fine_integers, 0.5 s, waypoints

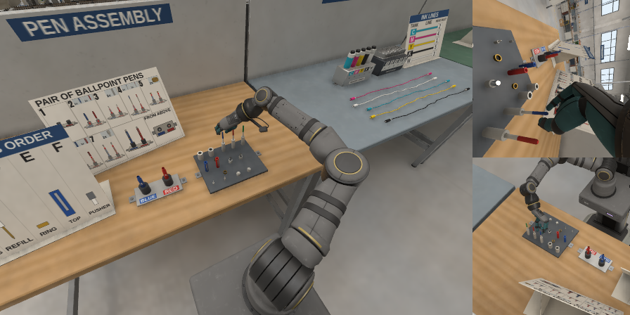R 558 -86 113, 51 8 -85, 0 100 10, 9, tips 13 23 104, 13 54 105, 5 37 62. Base. Camera 11 123 614, 60 -29 -74, -44 -90 0
55774,-8630,11267,402,25995,1263,936,1316,2341,10425,1313,5412,10496,539,3663,6240,0,0,0

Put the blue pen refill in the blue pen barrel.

55756,-8631,11202,401,25991,1246,259,1272,2893,10427,1316,4947,10503,536,3670,6279,3,1,-1
